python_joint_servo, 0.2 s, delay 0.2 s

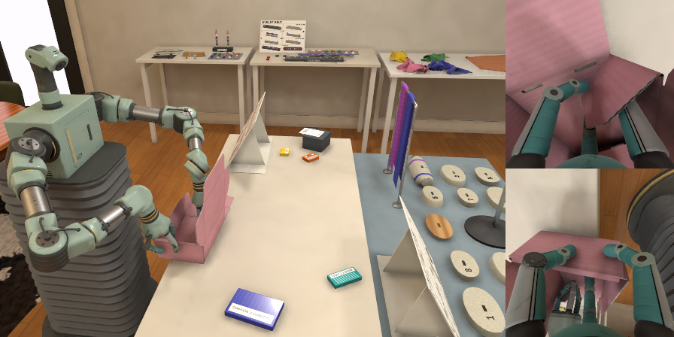R joints 60 52 -72 121 -141 90 72, 448 -191 60, 21 24 -95, -84 54 -5, 50, tips 0 -32 147, 28 16 147, -31 17 146. L joints 80 13 -102 83 -129 85 55, 536 13 16, 12 -3 -99, 99 9 12, 0, tips 0 5 146, 11 -2 145, -5 -4 145. Torso joints 348. Base. Camera 896 -1204 942, -13 86 -48, 99 14 -2
right.servo_j([1.047, 0.915, -1.264, 2.118, -2.458, 1.574, 1.251])
right.gripper.move(0.050)
right.move_thumb(0.000, -0.032, 0.147)
right.move_index(0.028, 0.016, 0.147)
right.move_middle(-0.031, 0.017, 0.146)
left.servo_j([1.403, 0.221, -1.776, 1.449, -2.249, 1.475, 0.959])
left.gripper.move(0.000)
left.move_thumb(0.000, 0.005, 0.146)
left.move_index(0.011, -0.002, 0.145)
left.move_middle(-0.005, -0.004, 0.145)
torso.move(0.348)
base.move(0.000, 0.000, 0.000)

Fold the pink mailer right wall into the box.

right.servo_j([1.069, 0.860, -1.388, 2.203, -2.768, 1.701, 1.371])
right.gripper.move(0.039)
right.move_thumb(0.000, -0.023, 0.147)
right.move_index(0.020, 0.012, 0.147)
right.move_middle(-0.030, 0.018, 0.146)
left.servo_j([1.366, 0.215, -1.784, 1.417, -2.247, 1.452, 0.947])
left.move_thumb(0.000, -0.006, 0.140)
left.move_index(-0.003, 0.002, 0.139)
left.move_middle(0.006, 0.003, 0.138)
torso.move(0.347)
